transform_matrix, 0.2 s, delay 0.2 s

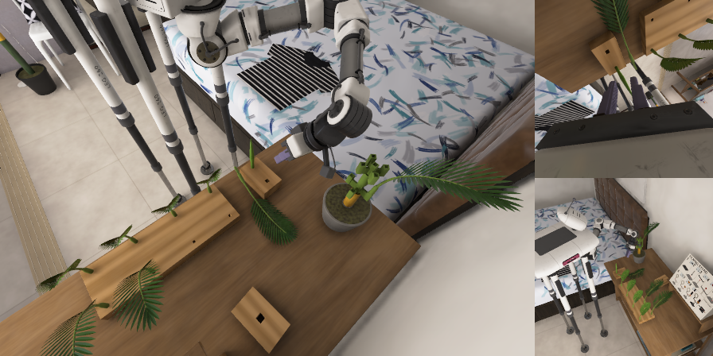R 568 -142 227, -53 -9 -85, -36 -88 31, 23. Base. Camera 719 -505 754, -25 46 -85, 86 50 2
matrix: 0.770 -0.362 -0.526 0.568 -0.471 -0.878 -0.085 -0.142 -0.431 0.313 -0.846 0.227; gripper: 0.023
base: 0.000 0.000 0.000

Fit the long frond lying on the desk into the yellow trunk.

matrix: 0.711 -0.108 -0.695 0.519 -0.387 -0.885 -0.258 -0.152 -0.587 0.452 -0.671 0.155
